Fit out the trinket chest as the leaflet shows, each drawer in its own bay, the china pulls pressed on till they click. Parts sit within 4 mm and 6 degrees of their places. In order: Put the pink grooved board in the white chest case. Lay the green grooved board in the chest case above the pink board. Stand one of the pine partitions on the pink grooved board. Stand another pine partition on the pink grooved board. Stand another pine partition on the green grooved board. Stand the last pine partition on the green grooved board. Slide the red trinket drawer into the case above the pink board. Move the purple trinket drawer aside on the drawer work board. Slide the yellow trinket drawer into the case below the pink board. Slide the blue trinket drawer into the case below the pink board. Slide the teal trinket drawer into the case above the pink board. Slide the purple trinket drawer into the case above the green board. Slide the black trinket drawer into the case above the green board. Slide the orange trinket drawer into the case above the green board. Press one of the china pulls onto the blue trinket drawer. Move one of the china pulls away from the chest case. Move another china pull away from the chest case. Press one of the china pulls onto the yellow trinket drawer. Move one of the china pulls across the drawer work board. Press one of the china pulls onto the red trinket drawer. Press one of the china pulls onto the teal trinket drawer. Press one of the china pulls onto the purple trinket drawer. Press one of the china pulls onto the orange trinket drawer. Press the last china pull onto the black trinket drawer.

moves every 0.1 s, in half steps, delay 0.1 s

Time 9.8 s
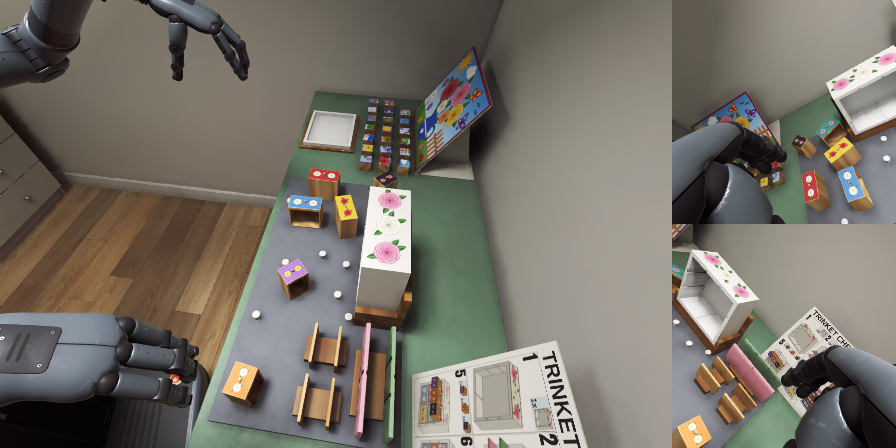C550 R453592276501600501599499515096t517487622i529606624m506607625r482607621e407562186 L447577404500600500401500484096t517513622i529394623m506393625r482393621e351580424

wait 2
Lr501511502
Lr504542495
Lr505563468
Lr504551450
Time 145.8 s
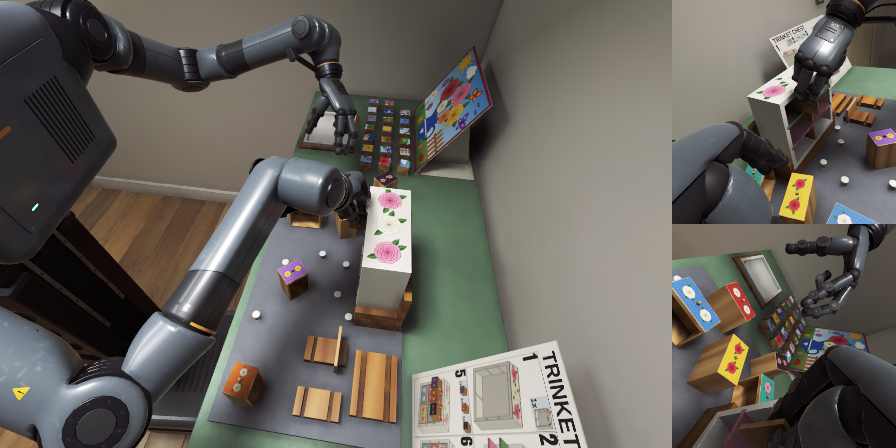C550 R517628362542591500512495599000t516538623i524554625m506554624r486543556e443605269 L501624418472591470427500568096t517511622i528400625m506394625r487460567e412603458

Rt500499500i500501500m500501500
Rt500499500i500502500m500502500
Rt500499500i500502500m500502500
Rt500498500i500502500m500502500
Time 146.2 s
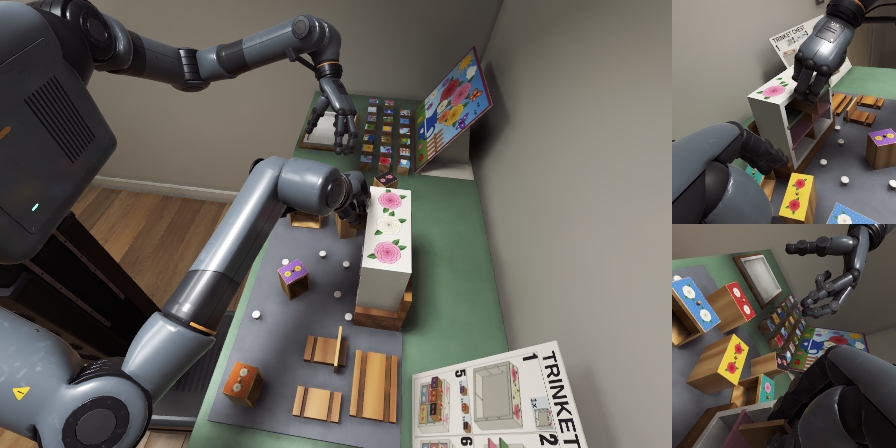C550 R517628362542591500512495599005t516535623i524557625m506557625r486543556e443605269 L501624418472591470427500568096t517511622i528400625m506394625r487460567e412603458

Rt500494500i501508500m500506500r500499503
Rt500493500i501508499m500507500r500499505
Rt500496500r500499505
Rm500503500r500499505
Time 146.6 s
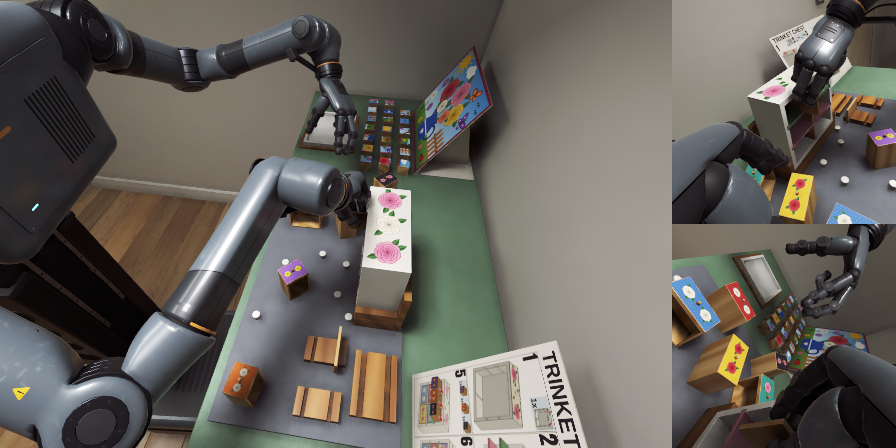C550 R517628362542591500512495599018t516529623i525564625m506563625r487542560e443605269 L501624418472591470427500568096t517511622i528400625m506394625r487460567e412603458

R496500500500498500500r500499505
R481500500t501500500r500499504
R467502497500494500500r500499503
R463506490500486500500
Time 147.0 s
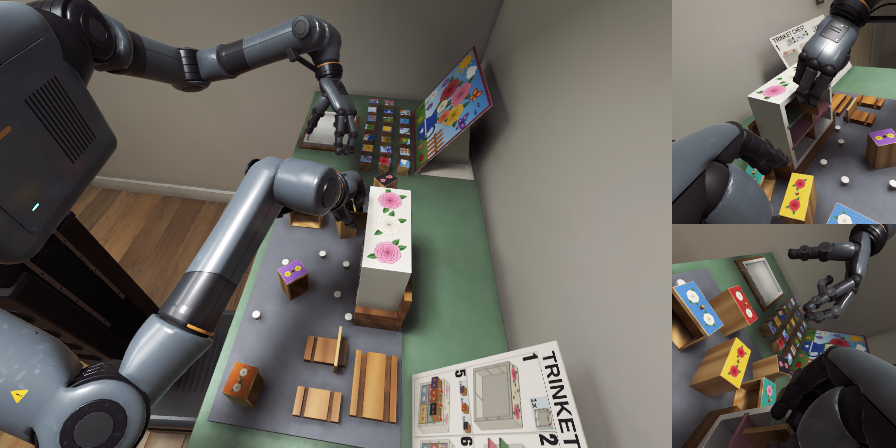C550 R514628362542591501509495599019t517529623i525565624m506565625r487540566e442606267 L501624418472591470427500568096t517511622i528400625m506394625r487460567e412603458

R471510483500480500500
R494510478500480500500
R515508479500484500500
R534504483
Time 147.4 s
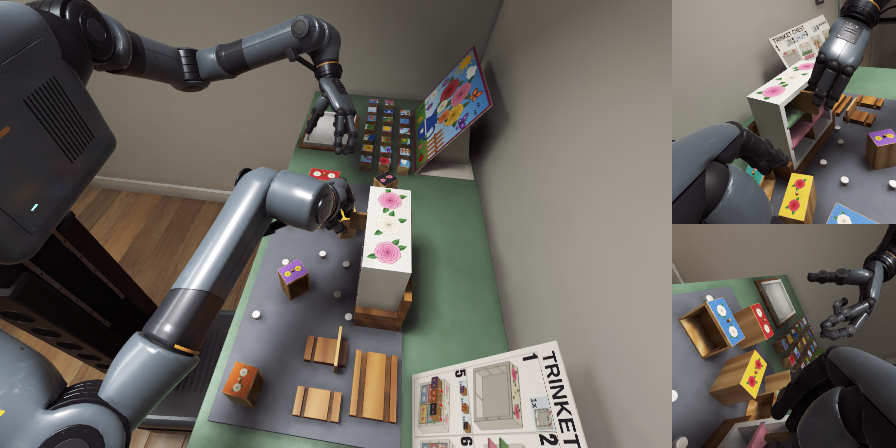C550 R511630358542591507495495600020t517529623i525565624m506566625r487540566e441604262 L501624418472591470427500568096t517511622i528400625m506394625r487460567e412603458

R542504488498498501500
R535500495
R524498497
R512498500
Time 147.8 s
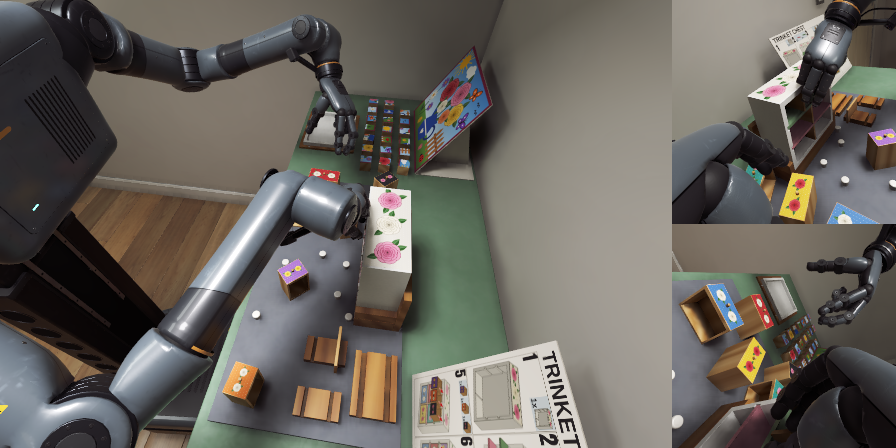C550 R519631357541591507494495600019t517529623i525565624m506565625r487540566e444602264 L501624418472591470427500568096t517511622i528400625m506394625r487460567e412603458

hold
R502500499
R499500498
hold
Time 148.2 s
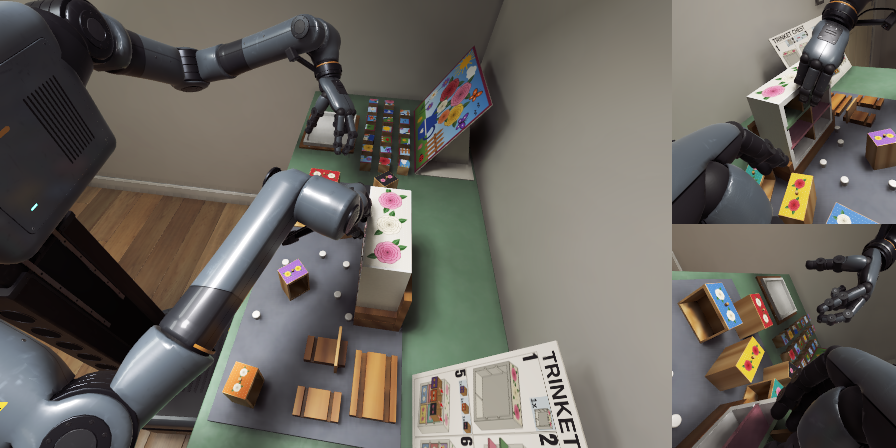C550 R519631357541591507494495600019t517529623i525565624m506565625r487540566e444602264 L501624418472591470427500568096t517511622i528400625m506394625r487460567e412603458

hold
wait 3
Rm500499500
hold
hold
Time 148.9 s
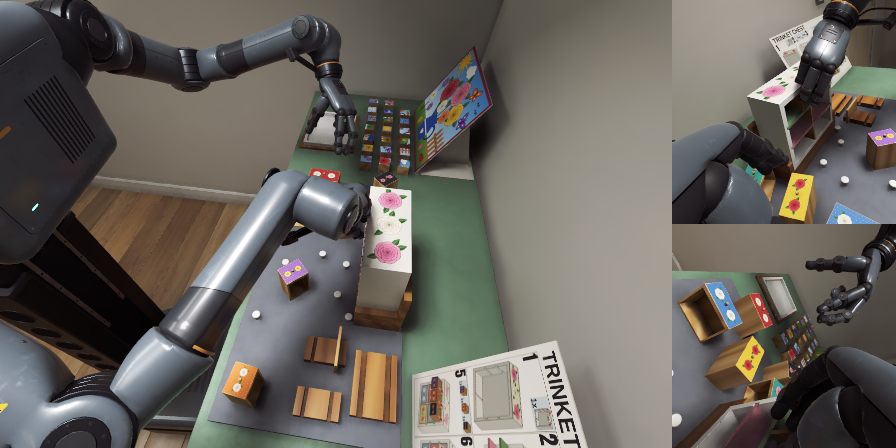C550 R518631356541591507494495600019t517529623i525565624m506564625r487540566e444602264 L501624418472591470427500568096t517511622i528400625m506394625r487460567e412603458

hold
R500500500
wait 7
R485500498501504502500m500501500
R469500496500510504500
R461500486501520509500
R459500476501532513500
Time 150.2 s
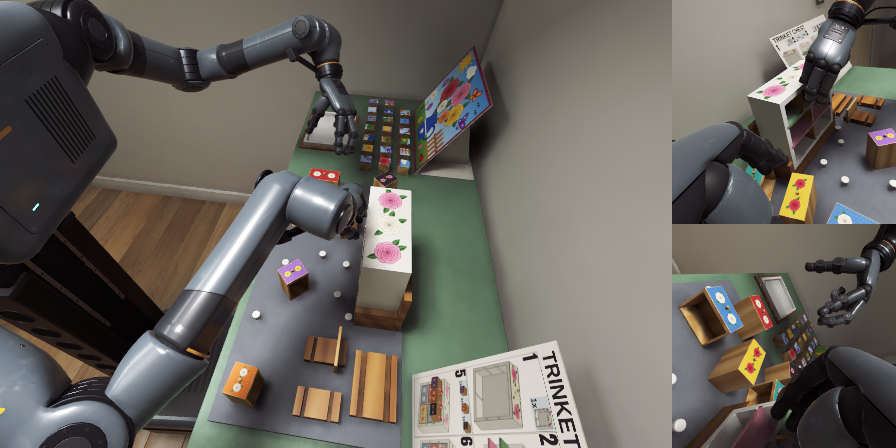C550 R514631356539592505500495600019t517529623i525565624m506565625r487540566e440604262 L501624418472591470427500568096t517511622i528400625m506394625r487460567e412603458

R462500465500544519500
R467502457499552522500
R470504451498554523500
R469504446498554523500
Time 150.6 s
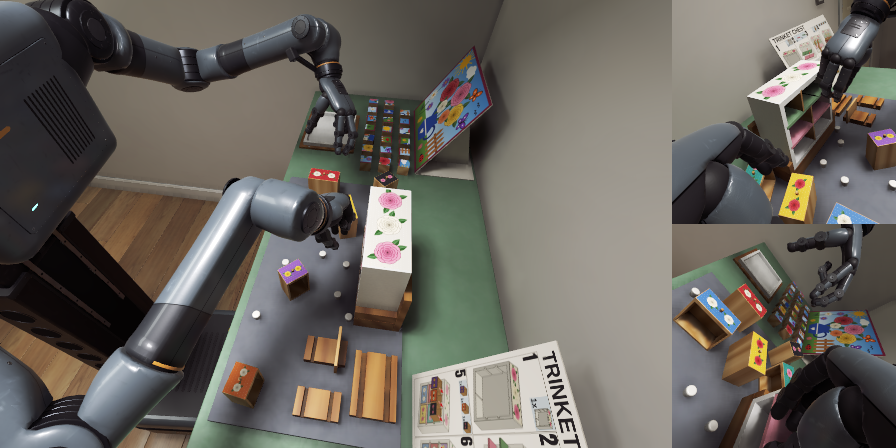C550 R506631347526597494534497594019t517529623i525565624m506565625r487540566e433609258 L501624418472591470427500568096t517511622i528400625m506394625r487460567e412603458

R469504442496556524500
R470506436495556522500
R474510431491554520500
R479516428490556518500
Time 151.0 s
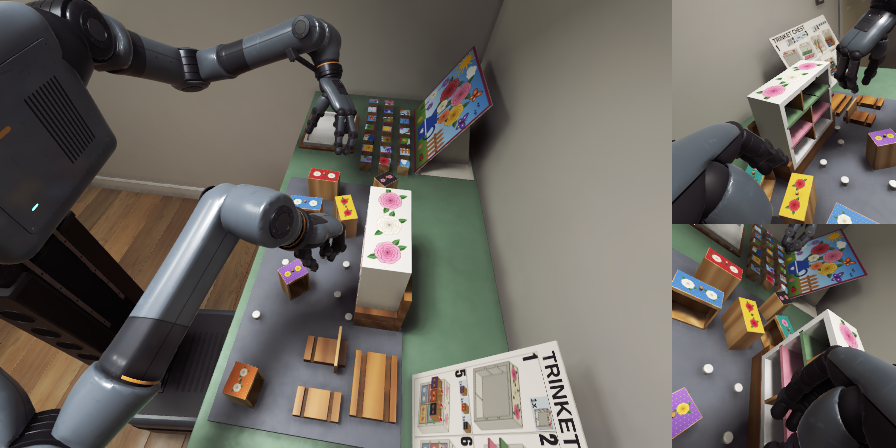C550 R498633334505599485569507572019t517529623i525565624m506565625r487540566e426612255 L501624418472591470427500568096t517511622i528400625m506394625r487460567e412603458

R489524429488556512500
R501534433487556506500
R516546443486556497500
R531554459486554490500
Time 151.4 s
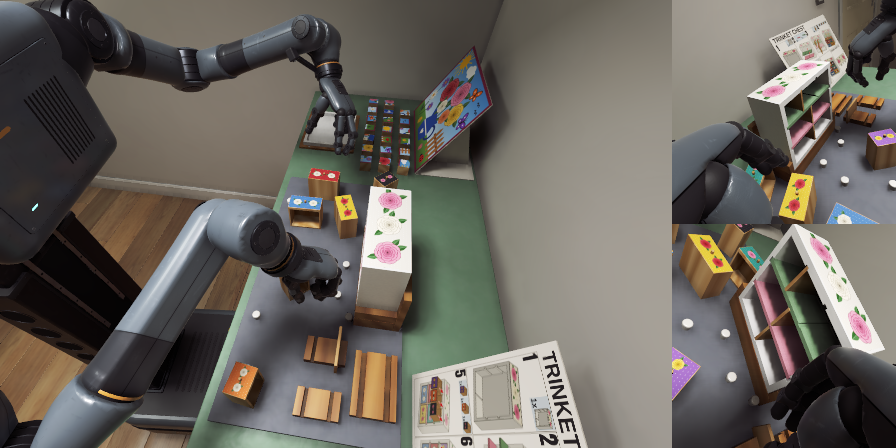C550 R496639318490597479592517535019t517529623i525565624m506565625r487540566e422615254 L501624418472591470427500568096t517511622i528400625m506394625r487460567e412603458

R545560477487552482500
R552562494491550477500
R550554505494540478500
R539540509496530482500
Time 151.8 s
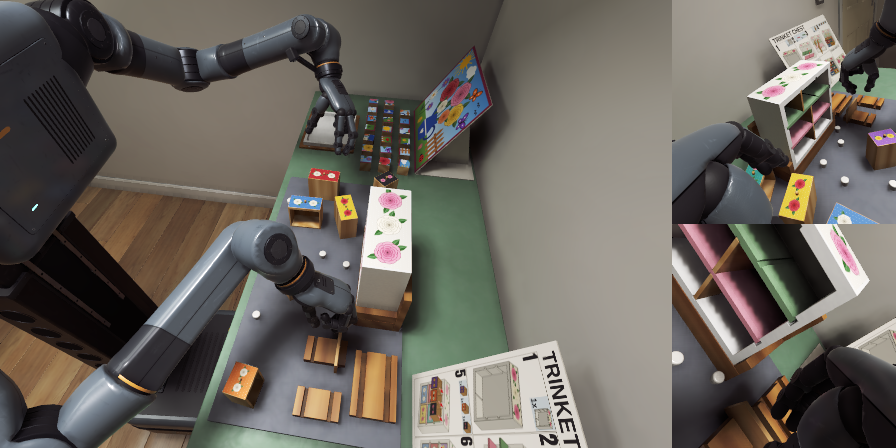C550 R506651313493597476600506496019t517529623i525565624m506565625r487540566e423619262 L501624418472591470427500568096t517511622i528400625m506394625r487460567e412603458

R523522507497516488500
R507508503
hold
R500500500
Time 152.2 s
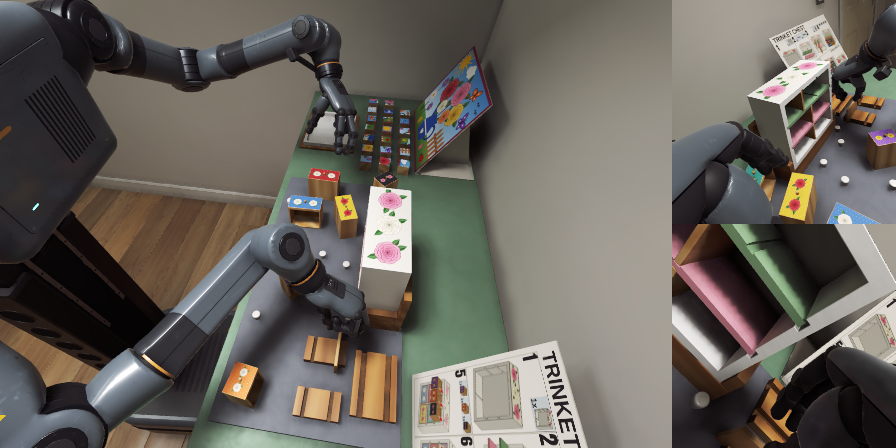C550 R510656314498597474599499486019t517529623i525565624m506565625r487540566e424619265 L501624418472591470427500568096t517511622i528400625m506394625r487460567e412603458

hold
hold
hold
hold
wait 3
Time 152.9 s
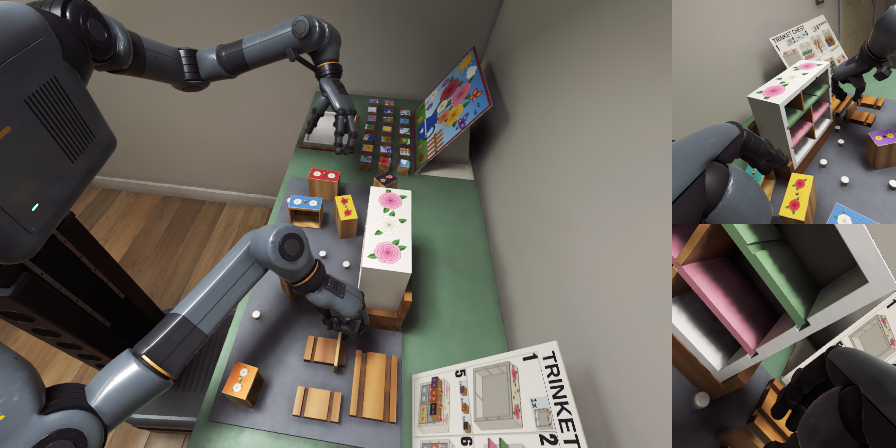C550 R510656314498597474599499486019t517529623i525565624m506565625r487540566e424619265 L501624418472591470427500568096t517511622i528400625m506394625r487460567e412603458

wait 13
R500516500
R500534500
R499544498
R499546498
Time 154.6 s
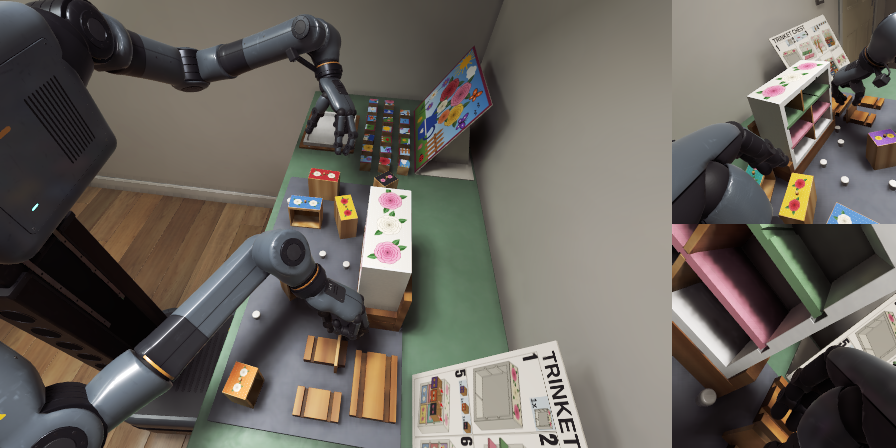C550 R511662314498597474599499486019t517529623i525565624m506565625r487540566e423620266 L501624418472591470427500568096t517511622i528400625m506394625r487460567e412603458

R500536500
R500524500
R498512501
hold
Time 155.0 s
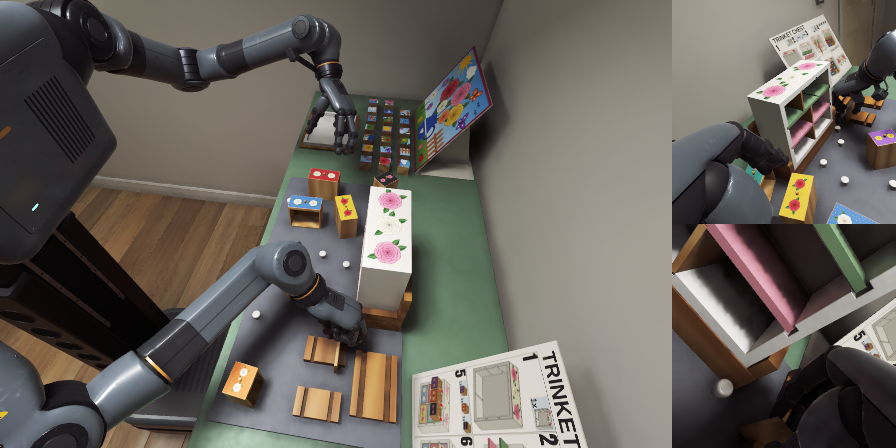C550 R510668314498597474599499486019t517529623i525565624m506565625r487540566e422621266 L501624418472591470427500568096t517511622i528400625m506394625r487460567e412603458

hold
R500500500
Rm500499500
Rt500504500i500496500m500495500
Rm500495500
Rt500504500i500496500m500495500
Rt500504500i500495500m500495500
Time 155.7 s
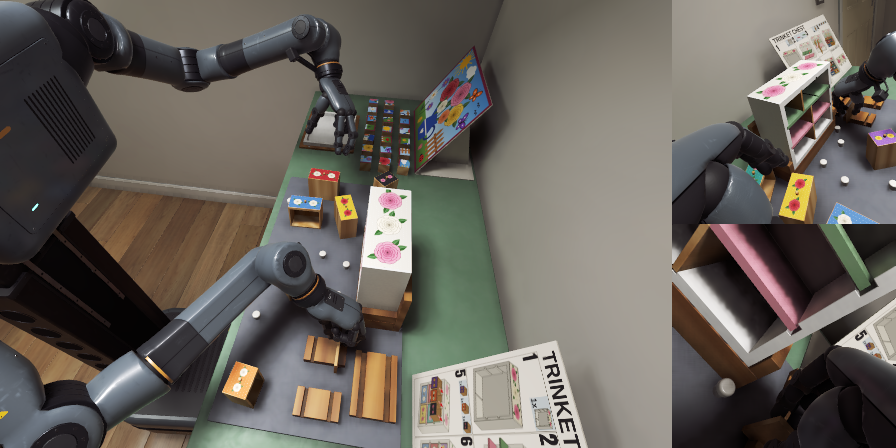C550 R510668314498597474599499486012t517532623i525562624m506561625r487540566e422621266 L501624418472591470427500568096t517511622i528400625m506394625r487460567e412603458

Rt500504500m500495500
Rt500504500i500495500m500495500
Rt500504500i500495500m500494500
Rt500499500i500495500m500499499
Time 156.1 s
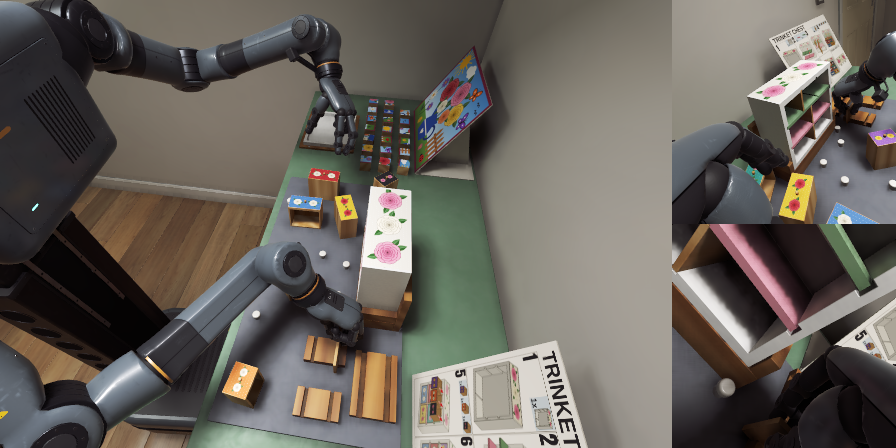C550 R510668314498597474599499486004t517536624i524557625m506556625r487540566e422621266 L501624418472591470427500568096t517511622i528400625m506394625r487460567e412603458

Rt500503499i500499500m500498499
Rt501515495i500495498m500494497r500500498
Rt503525490i499491495m500489494r500500497
Rt504529487i499487494m500486492r500500497
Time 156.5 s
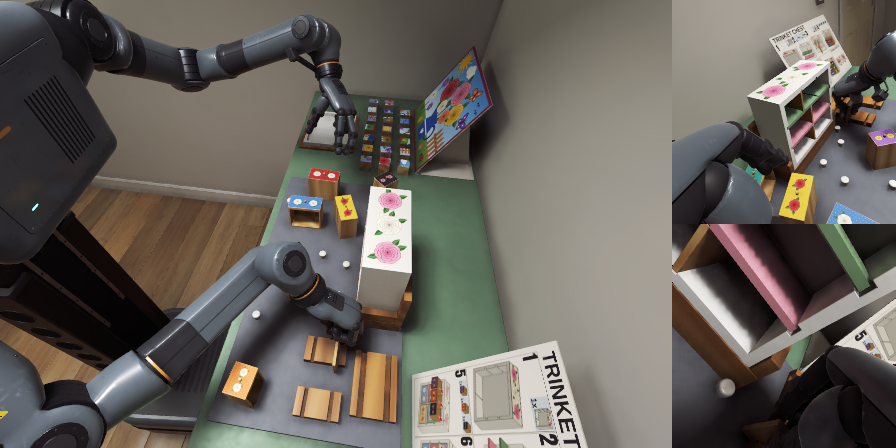C550 R511668314498597474599499486001t517537623i524555625m506554625r487540565e422621266 L501624418472591470427500568096t517511622i528400625m506394625r487460567e412603458

Rt504527488r500500497
Rr500500497
R500496500i499487494r500500497
R500490500r500500497
